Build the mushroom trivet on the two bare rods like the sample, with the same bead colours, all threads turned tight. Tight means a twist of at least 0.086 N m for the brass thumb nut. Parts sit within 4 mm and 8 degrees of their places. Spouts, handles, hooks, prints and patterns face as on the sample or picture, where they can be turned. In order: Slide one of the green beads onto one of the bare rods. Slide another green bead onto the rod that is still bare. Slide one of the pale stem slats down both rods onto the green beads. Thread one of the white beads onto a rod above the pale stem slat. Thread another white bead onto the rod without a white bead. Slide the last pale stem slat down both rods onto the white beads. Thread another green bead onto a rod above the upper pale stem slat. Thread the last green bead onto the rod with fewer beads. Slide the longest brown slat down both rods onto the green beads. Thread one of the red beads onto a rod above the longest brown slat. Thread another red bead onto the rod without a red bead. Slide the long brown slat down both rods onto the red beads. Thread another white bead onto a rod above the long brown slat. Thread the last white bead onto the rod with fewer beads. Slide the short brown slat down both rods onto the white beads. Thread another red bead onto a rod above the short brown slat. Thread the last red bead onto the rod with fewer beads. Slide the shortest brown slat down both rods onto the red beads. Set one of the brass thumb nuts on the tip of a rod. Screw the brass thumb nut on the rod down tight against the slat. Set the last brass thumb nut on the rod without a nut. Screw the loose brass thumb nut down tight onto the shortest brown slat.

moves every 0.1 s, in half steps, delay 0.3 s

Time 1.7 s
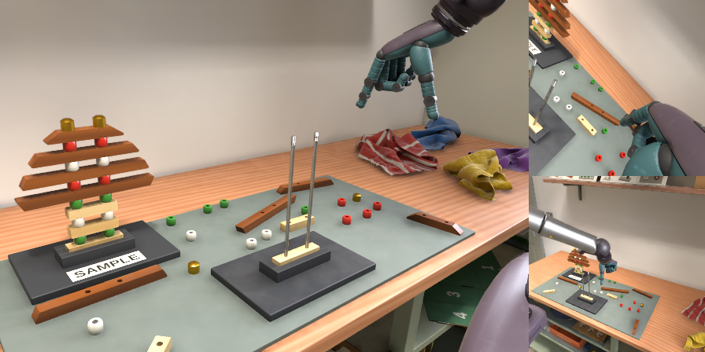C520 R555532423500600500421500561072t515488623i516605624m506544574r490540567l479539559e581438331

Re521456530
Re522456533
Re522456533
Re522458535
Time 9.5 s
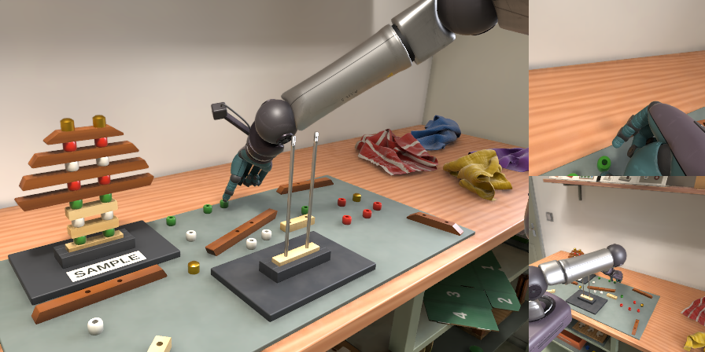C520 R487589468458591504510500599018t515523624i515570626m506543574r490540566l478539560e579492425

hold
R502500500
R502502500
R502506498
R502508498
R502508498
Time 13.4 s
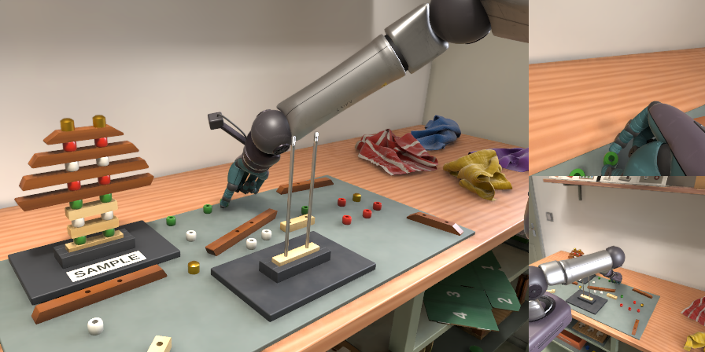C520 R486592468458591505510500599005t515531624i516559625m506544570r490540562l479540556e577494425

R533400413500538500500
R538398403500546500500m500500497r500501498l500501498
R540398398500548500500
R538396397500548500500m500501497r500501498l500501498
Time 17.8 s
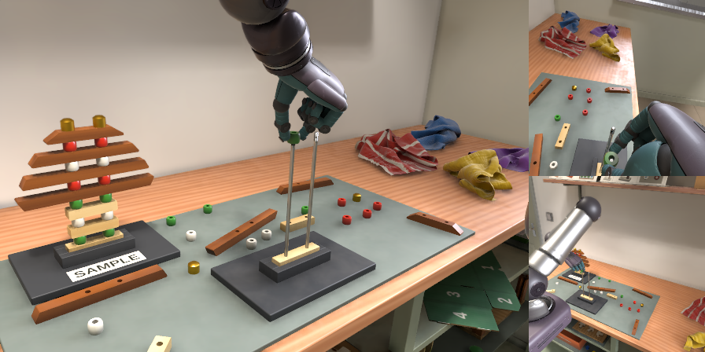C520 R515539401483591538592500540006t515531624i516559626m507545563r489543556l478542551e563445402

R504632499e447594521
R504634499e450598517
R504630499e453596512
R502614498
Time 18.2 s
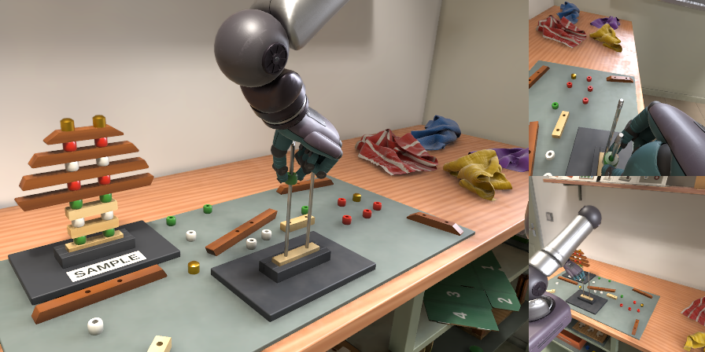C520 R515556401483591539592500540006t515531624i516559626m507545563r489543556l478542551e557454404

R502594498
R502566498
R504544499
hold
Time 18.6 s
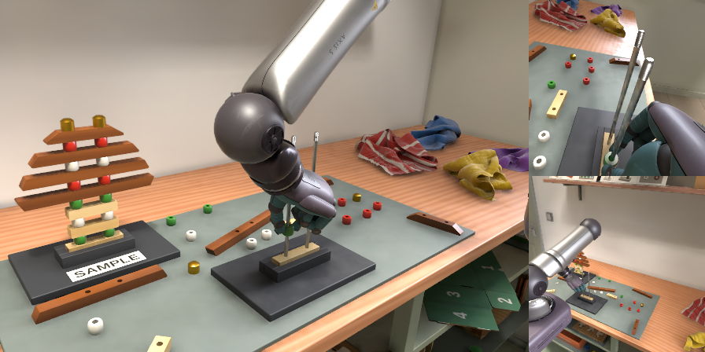C520 R515577401483591539592500540006t515531624i516559626m507545563r489543556l478542551e549469406

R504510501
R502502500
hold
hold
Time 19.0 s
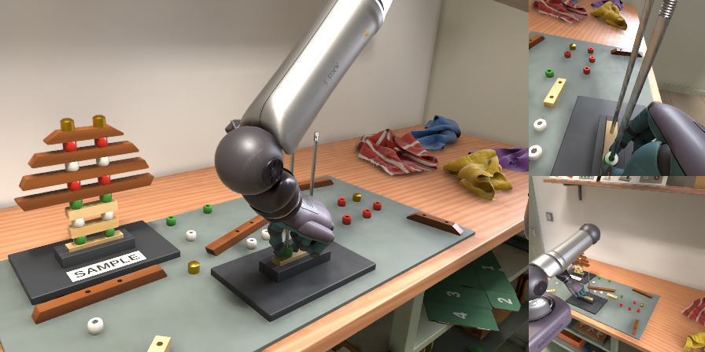C520 R515584401483591539592500540006t515531624i516559626m507545563r489543556l478542551e546476406

R502498498t500508498i501492498
R502498498500500502500t500503499i500497499
R505496497t500499500i500501500
R505496497t500497500i500503500
R507496495t500495500i499505500
R510494492t500492500i499509500m500499505r500498504l500498504
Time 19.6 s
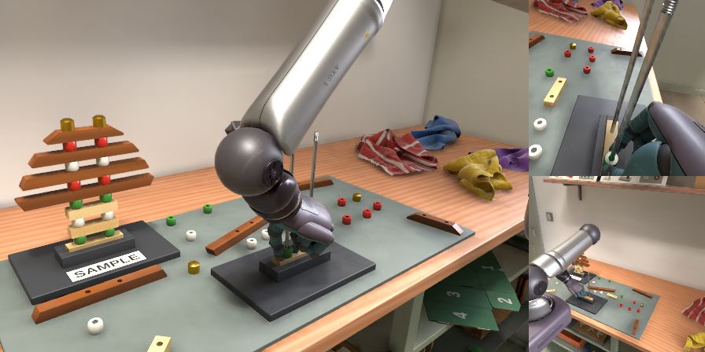C520 R515584401483591538592500540006t515531624i516559626m507545563r489543556l478542551e546476406

R515490486t500496500m500499504l500499503
R522486482t500499500i500504500m500499508r500498507l501498506
R536478484500496500500m500500505r500500504l501500503
R550472493500492500500r500500504l500500503
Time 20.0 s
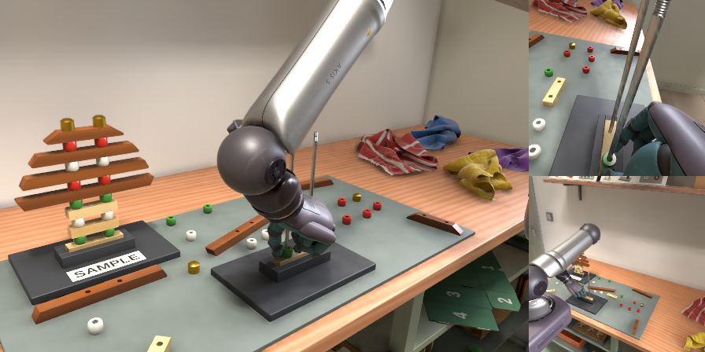C520 R515584400483591538592501540014t515526624i515565626m507545563r490543556l478541551e546475406

R570464517500486500500m500500502l500500502
R585458545500480500500m500500502r500500502e574440526
R592460574500476500500r500500502e598432533
R590466594500472500500m499500502l501500501e608430531
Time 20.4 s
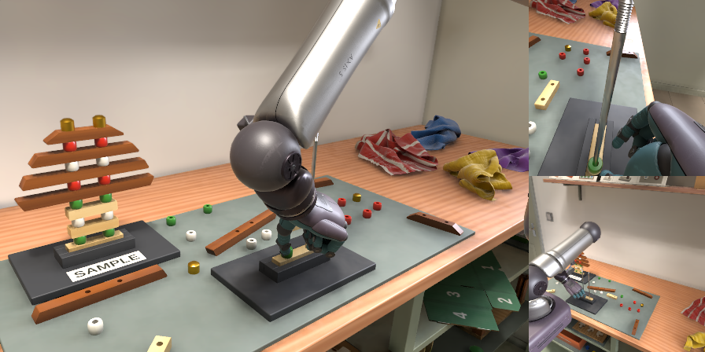C520 R520581398482591538591501542017t515525624i515569626m507544571r490541563l478540557e548472407

R579480612500472500500r500499501e607438524
R563496622500470500500m500500502e600456521
R543514630502470500500r500499501l500499501e585478522
R524530633502470500500e569500523
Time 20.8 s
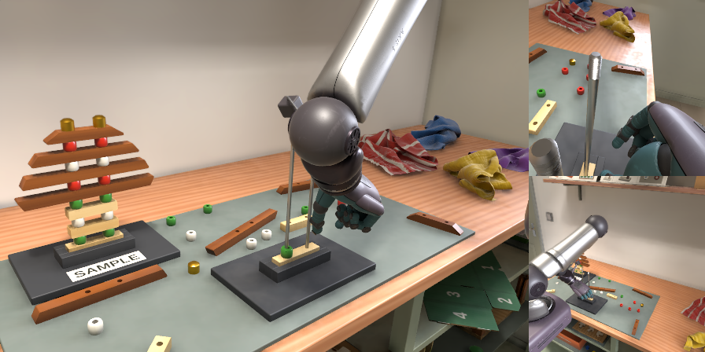C520 R532575407477591536585501552017t515525624i515569626m507543573r490541565l478540558e561462411

R507538634502470500500e552514524
R493542633500470500500e541524522
R481538635500470500500e531528520
R471534631502472500500e521530518
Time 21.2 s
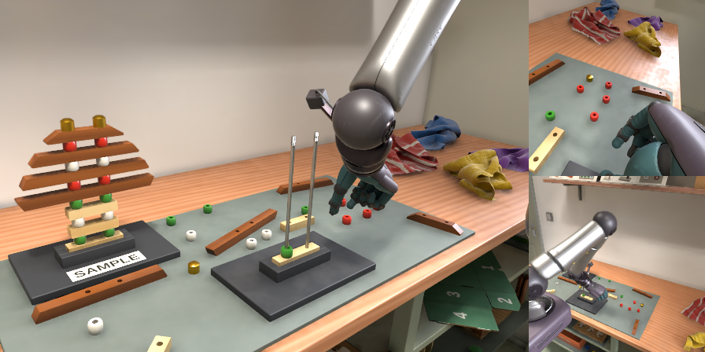C520 R540576427472591531576501565017t515525624i515569626m507543574r490540566l478539560e576457415

R468524614502478500500e512528514
R470516592502484500500
R479508559
hold
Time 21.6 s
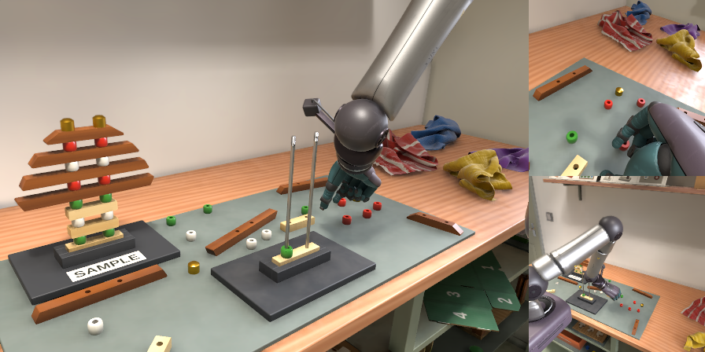C520 R538583448467591526564501577017t515525624i515569626m507543574r490540566l478539560e581461418

hold
hold
hold
hold
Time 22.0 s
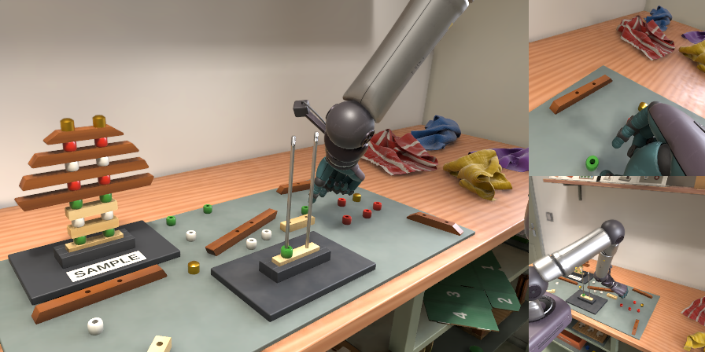C520 R534585460465591524558500581017t515525624i515569626m507543574r490540566l478539560e582464420

hold
R498498498
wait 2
R500500498
R500500498
hold
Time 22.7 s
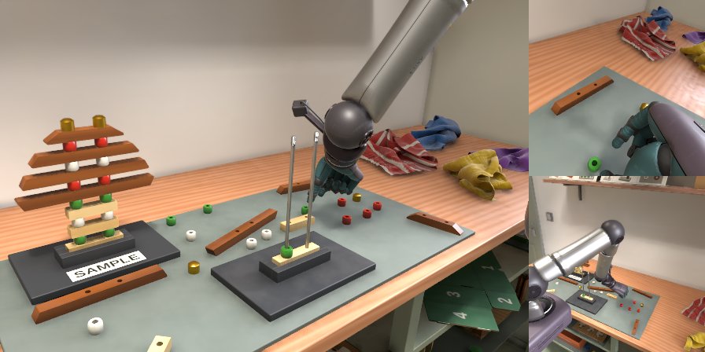C520 R533585460465590525558500581017t515525624i515569626m507543574r490540566l478539560e582464420

hold
R493512505
R484526511
R479538514
R479540514
R486534510
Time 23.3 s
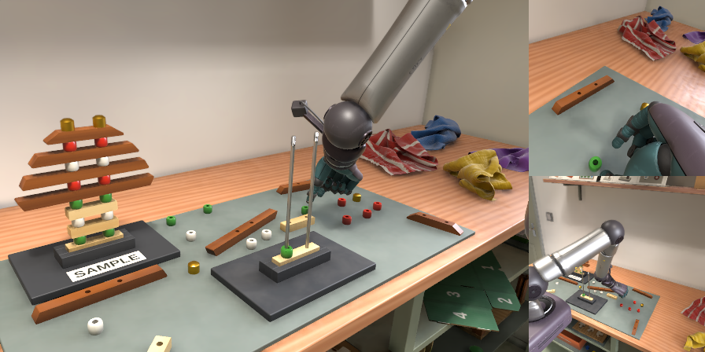C520 R533585460465590525558500581017t515525624i515569626m507543574r490540566l478539560e581464420

R493524505
R500516500
hold
hold
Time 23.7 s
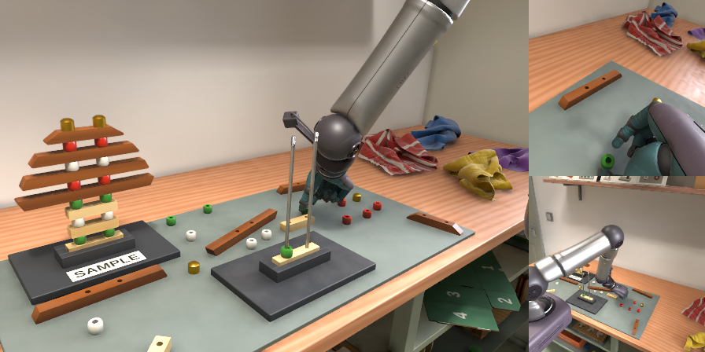C520 R529591463465591524558500581017t515525624i515569626m507543574r490540566l478539560e578470421

hold
hold
Rt500505500i500493499
hold
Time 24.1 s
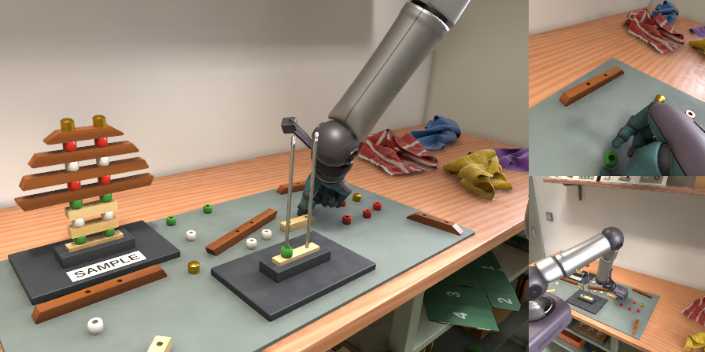C520 R529594463465590525558500581017t515525624i515569626m507543574r490540566l478539560e577472421

Ri500494500
Rt500504500i501496500
Ri501496500
Rt500504500i501495500
Rt500501499i500498499
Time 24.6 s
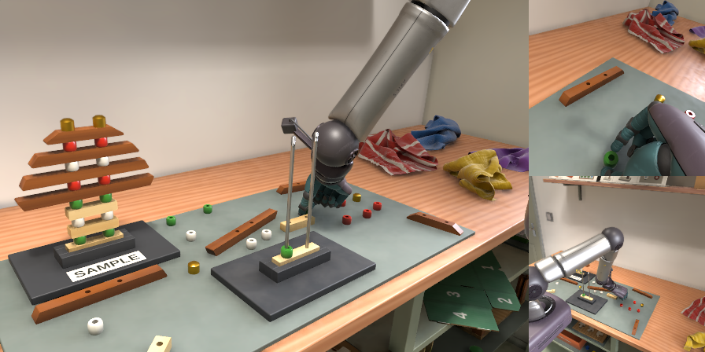C520 R529594463465590525558500581009t515529624i515563625m507543574r490540566l478539560e577472421

Rt500505498i500494498m500500498r500500498l501501499
Rt501510497i501491497m500500497r500500497l501501497
hold
R501490496500500498500m500500497r500500497l501500497
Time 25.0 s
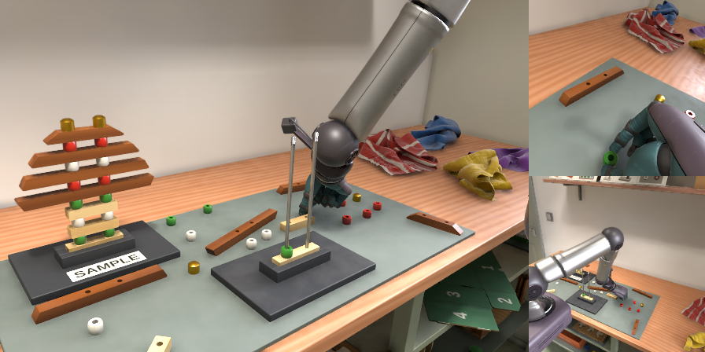C520 R529594463465590525558500581006t515531625i516560626m507543575r490540566l478539560e577472421

R501478492m500500497r500500497
R501456486m500500497l501500498
R498434477500496500500m500500497r500500497l500500498
R494408468500486500500e523420476
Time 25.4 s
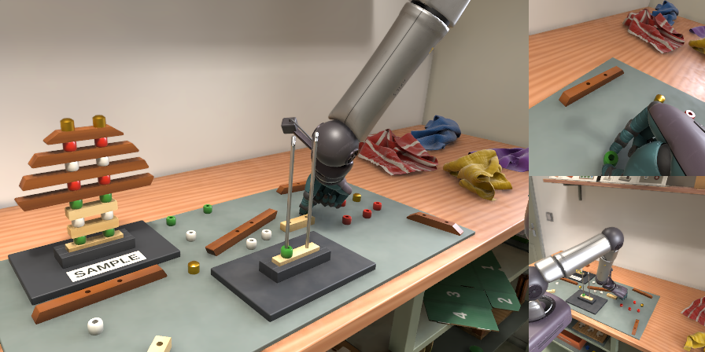C520 R529593463465591525558500581005t515532624i516560625m507544571r490540563l479539557e577472421

R487388459500472500500m500500497r500501497l500500498e535400466
R483374450500460500500e543386453
R478368443500454500500i502491497m500500497r500501498l500501498e546380441
R475368436500452500500
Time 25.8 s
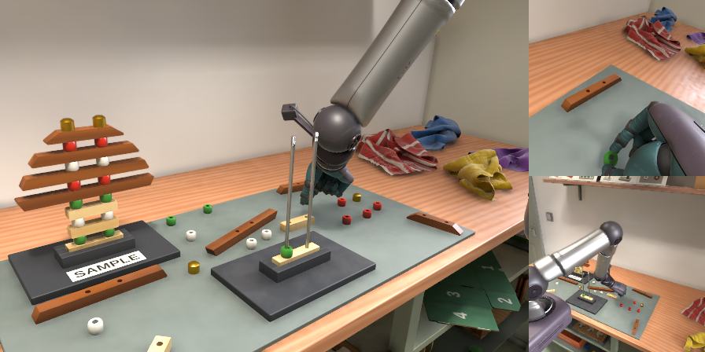C520 R529585460466591524557500582005t515532624i516560625m507544568r490540560l479539554e579464419

R476370432500452500500i501491497m500501497r500501498
R480374425500450500500
R483378417500450500500r500501499l500501499
R491386409500450500500
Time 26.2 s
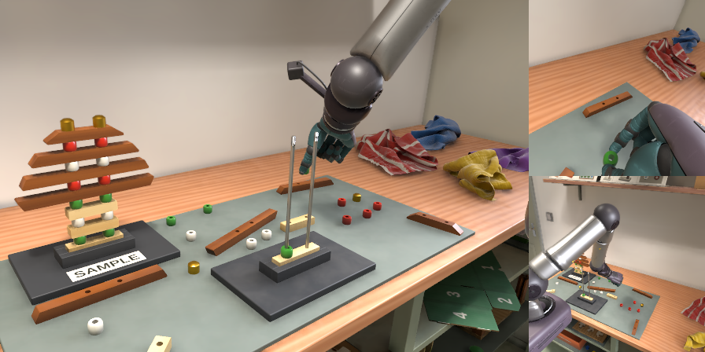C520 R525565452461591516537500593005t515532624i516560625m507544565r490541558l478540552e585446411

R497396398500450500500
R505416385500450500500r499502499e549424389
R510440372500450500500e551442404
R514464372498454500500e548462428
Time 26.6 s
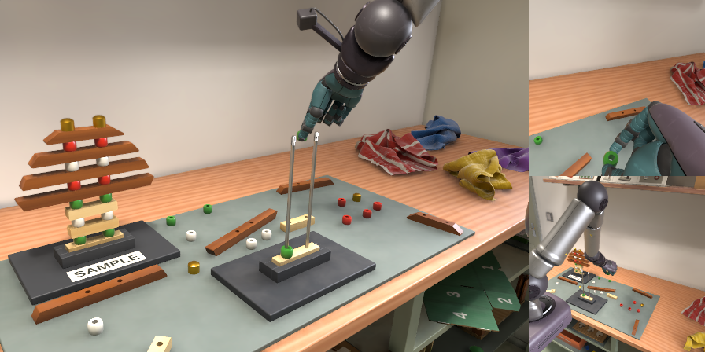C520 R522545439458591505511499599005t515532624i516560625m507545563r490542556l478541551e592428395

R513486388498462500500e541478457
R509498418498472500500e528490479
R505502452e517498495
Re508500500
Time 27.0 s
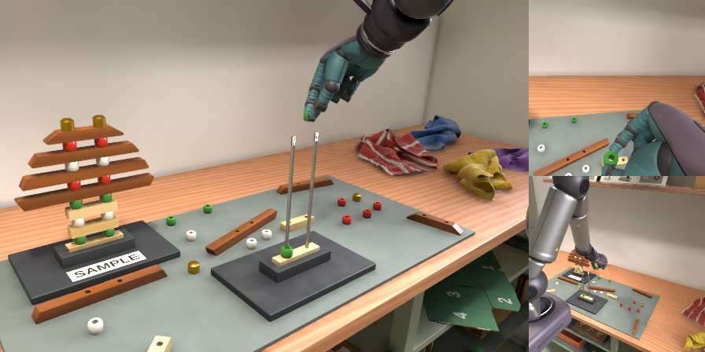C520 R523534420459591494484499599005t515532624i516560625m507545563r490543556l478541551e600417379

R503500493500496502500
hold
hold
R502498498500500500500
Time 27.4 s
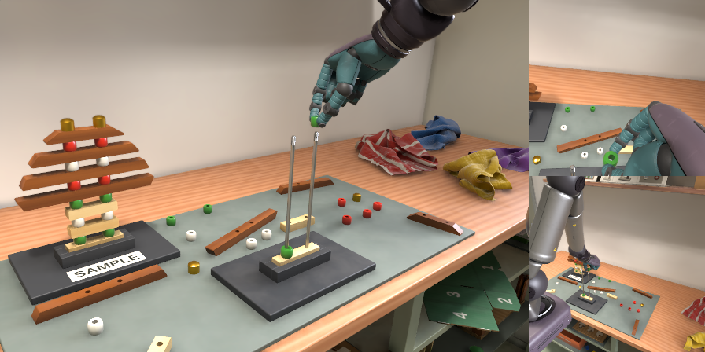C520 R524534409460591489473500596005t515532624i516560625m507545563r489543556l478541551e603416376

hold
hold
hold
hold
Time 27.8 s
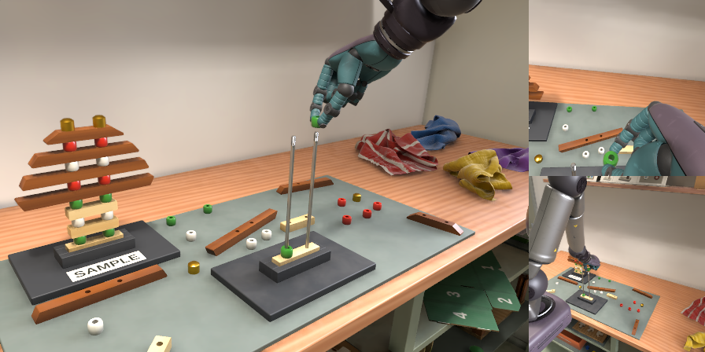C520 R524534409460591488472500596005t515532624i516560625m507545563r489543556l478541551e604416377

R502500500
R502502500
R502506502
R502510502
R502512502
R502514500
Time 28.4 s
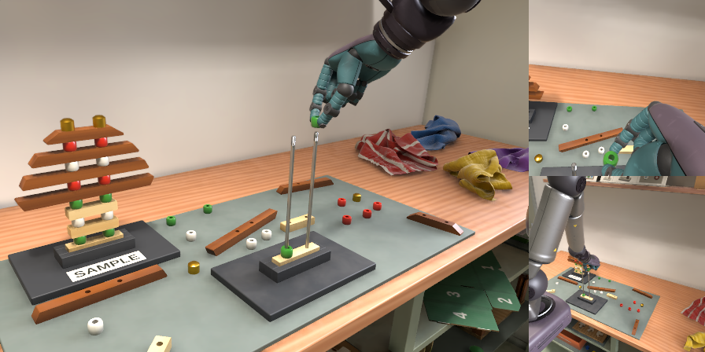C520 R524534409460591488472500596005t515532624i516560625m507545563r489543556l478541551e604416377

R502514500
R502514498
R502510498
R502506498
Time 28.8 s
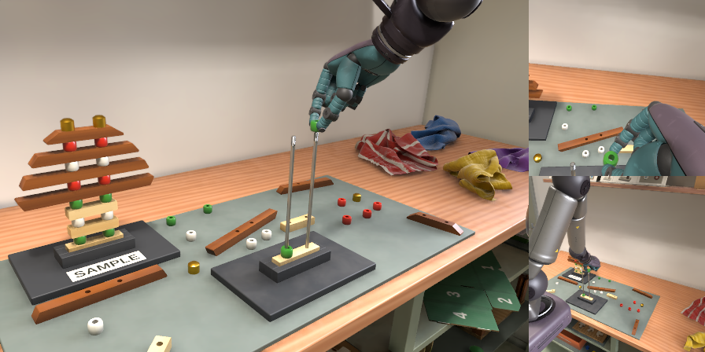C520 R524536409460591488472500596005t515532624i516560625m507545563r489543556l478541551e604418380

hold
hold
hold
R500524498
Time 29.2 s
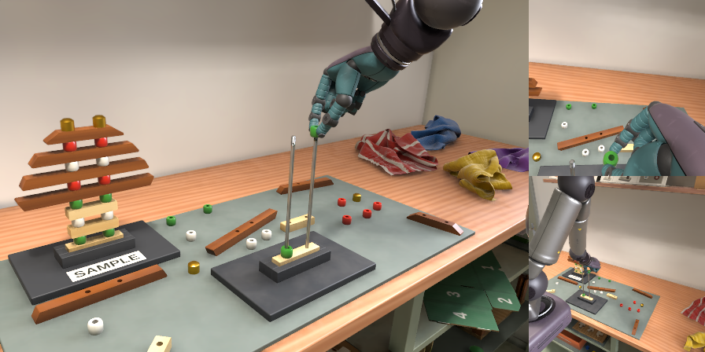C520 R524538410460591488472500596005t515532624i516560625m507545563r489543556l478541551e604419383

R500552498
R500586500
R502610500
R502626500
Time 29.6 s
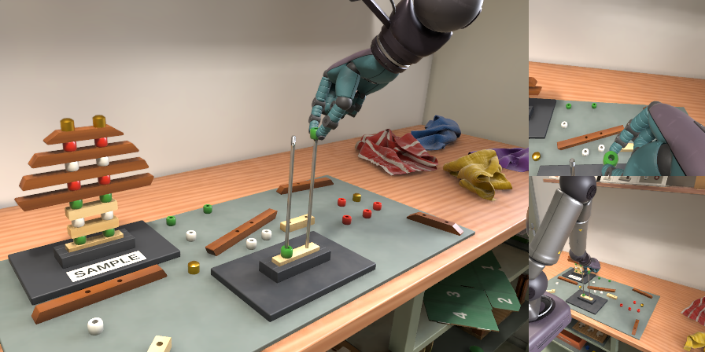C520 R524539409460591488472500596005t515532624i516560625m507545563r489543556l478541551e604420384

R503632496
R503634496e481658612
R503632496
R503616496
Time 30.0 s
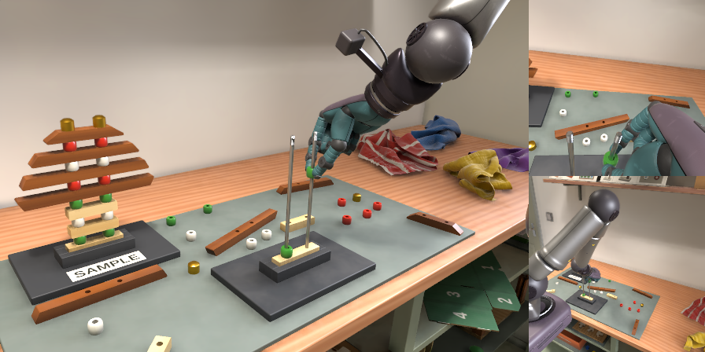C520 R524556410460591488472500596005t515532624i516560625m507545563r489543556l478541551e602435404

R503596496
R503568496
R502544498
R500524498
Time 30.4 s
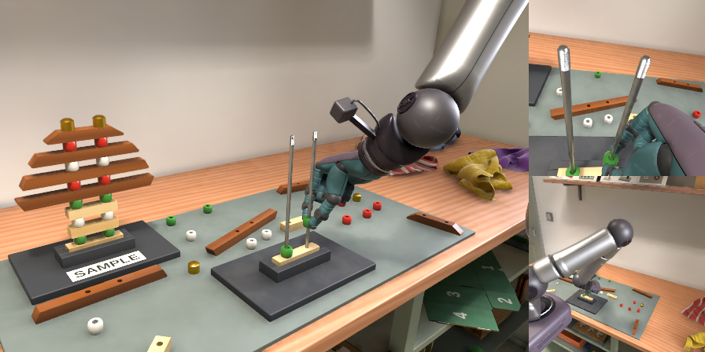C520 R524577410460591488471500596005t515532624i516560625m507545563r489543556l478541551e599459420

hold
hold
hold
hold
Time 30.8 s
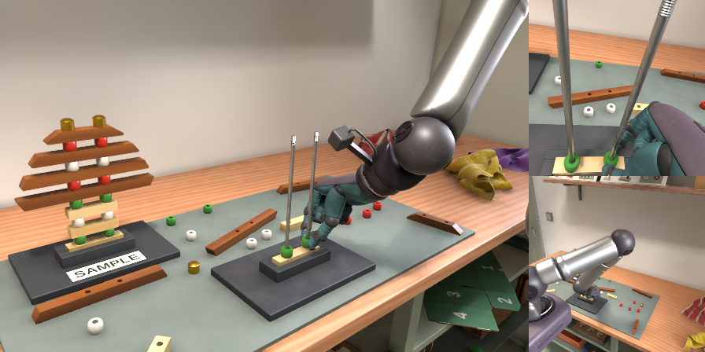C520 R524584410460591488472500596005t515532624i516559625m507545563r489543556l478541551e597469423

R502498498t501505499i501496499
Rt500499500i500499500
R504496501t500498500i500502500
R504496501t500496500i499504500
R508496501t500494500i499508500m500500502r500499502l500500501
R509494504m500497504r501496504l501497503
R521488510t500498500m500500505r500499505l501498505
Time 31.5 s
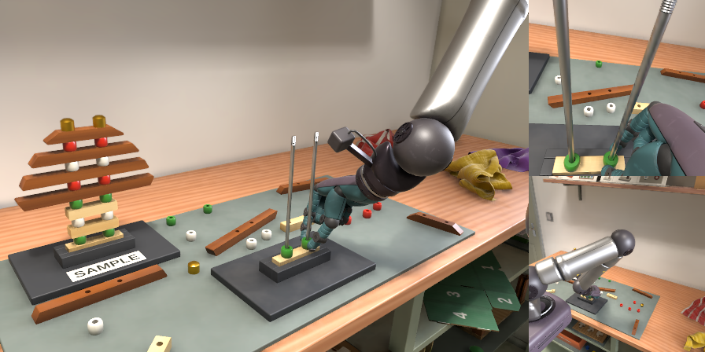C520 R524584410460591488472500596008t515530624i516560625m507545563r489543556l478541551e597470424

R529482520m500500504r500499503l501499503
R538478538500494502500m499500507r500501505l500500502
R540480556500488502500l500500502
R535490582500480502500m499500505e581472483
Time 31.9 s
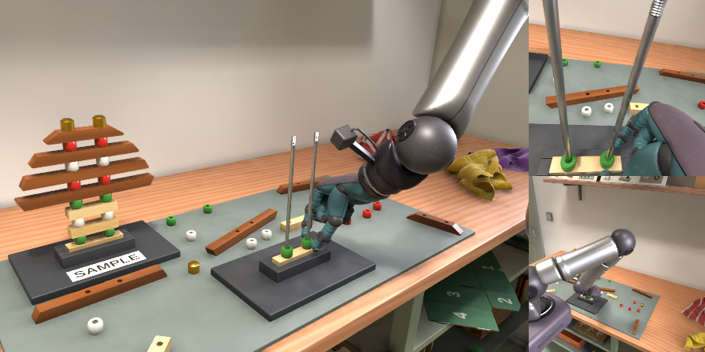C520 R525583410460591488471500596016t515525624i515568625m507543566r490540559l478539554e599468423

R529500603500474500500r500500502e580488485
R520510620500470500500l501500502e575510492
R512514629500468500500e570532497
R507516634500466500500r500499501e569554503
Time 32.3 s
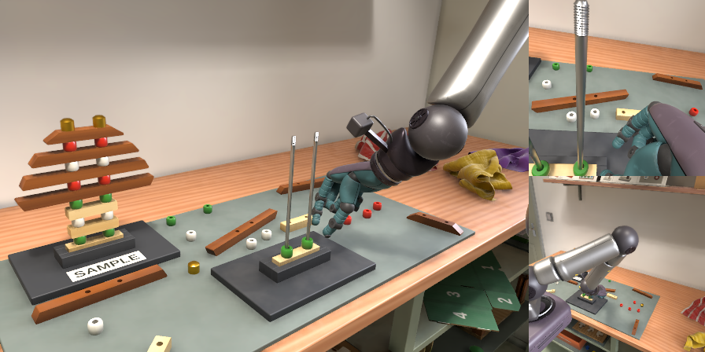C520 R530581418460590486467500594016t515525624i515569626m506543573r490541564l478539557e608463421

R504516631500466500500l500500501
R503514616500472500500l500500501
R501512594500478500500
R501506559
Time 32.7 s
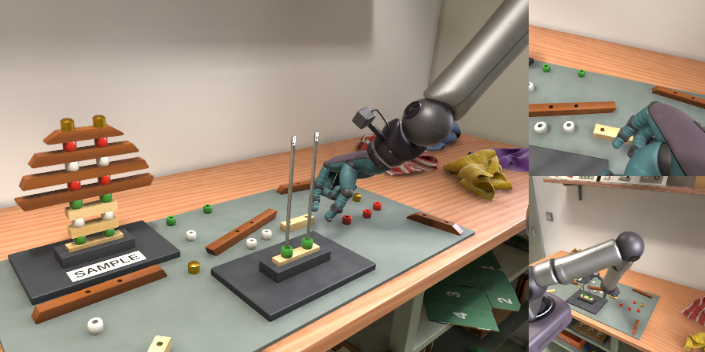C520 R532583437463590479451500587016t515525624i515569626m506543574r490541565l479539559e620466420

R501502529
hold
hold
hold
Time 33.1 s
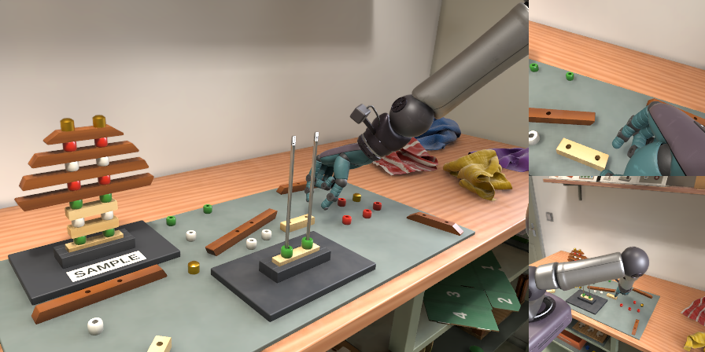C520 R533585454466590474439501580016t515525624i515569626m506543574r490540566l479539559e626477421

R486514489502500500500
R473526479502498498500
R466538473
R472540476
